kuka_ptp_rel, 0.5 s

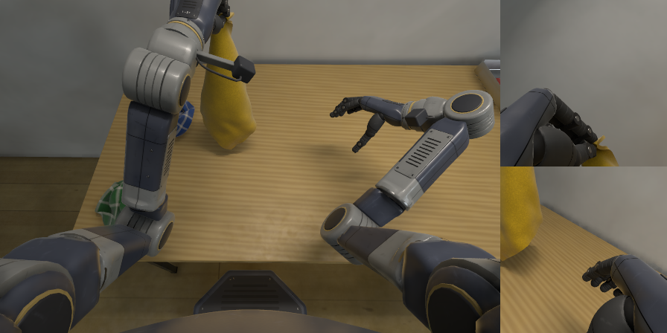R joints 1 31 40 93 35 -110 -39, 491 -244 982, -3 46 -89, 91 39 17, 92, tips 15 -8 124, 21 99 126, 4 100 125, -12 99 122, -27 94 107. L joints -3 34 -19 116 -8 -62 14, 574 53 1222, 77 -16 -62, -60 13 -79, 0, tips 15 -39 125, 23 -51 126, 5 -50 127, -13 -47 122, -28 -49 109. Torso joints 635. Base. Head 0 60. Camera 100 -1 1479, 50 0 -87, 0 -100 0

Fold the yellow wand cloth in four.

R: PTP_REL {A1 -1.79, A2 -1.96, A3 4.48, A4 -0.84, A5 3.67, A6 3.60, A7 6.35}
R: GRIP(46.1)
R: SET_thumb({thumb_x 0.2, thumb_y 18.6, thumb_z -0.6})
R: SET_index({index_x -0.2, index_y -17.1, index_z -0.1})
R: SET_middle({middle_x 0.1, middle_y -16.8, middle_z -0.2})
R: SET_ring({ring_x -0.1, ring_y -16.5, ring_z -0.1})
R: SET_little({little_x -0.1, little_y -9.8, little_z 0.9})
L: PTP_REL {A1 8.75, A2 1.59, A3 0.52, A4 -1.45, A5 25.93, A6 1.87, A7 -13.63}
